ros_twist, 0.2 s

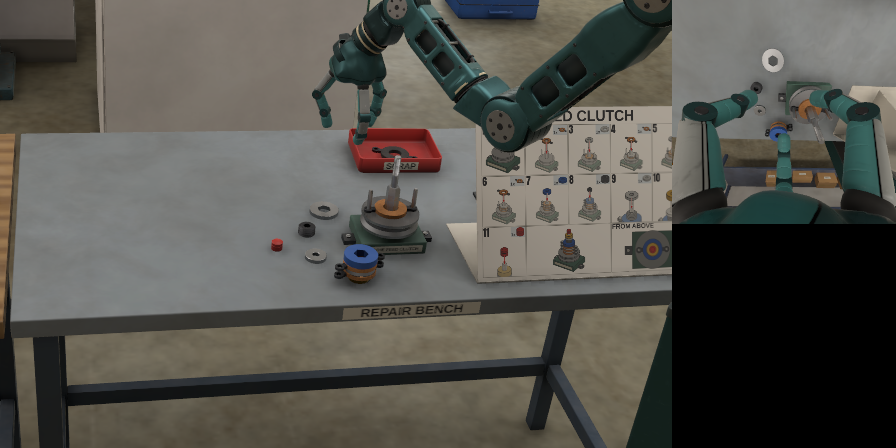R 575 -37 198, -1 0 -100, -95 -32 1, 70, tips 0 -44 153, 37 21 153, -37 21 153. Base. Camera -338 1473 1087, 44 -72 -53, -82 -57 9

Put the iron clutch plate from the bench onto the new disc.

twist: {linear: {x: 0.110, y: 0.003, z: -0.132}, angular: {x: 0.00, y: 0.01, z: -0.07}}
gripper: {position: 0.070}
thumb: {thumb_x: 0.000, thumb_y: 0.000, thumb_z: 0.000}
index: {index_x: 0.000, index_y: 0.000, index_z: 0.000}
middle: {middle_x: 0.000, middle_y: 0.000, middle_z: 0.000}
cmd_vel: {linear: {x: 0.000, y: 0.000}, angular: {z: 0.00}}
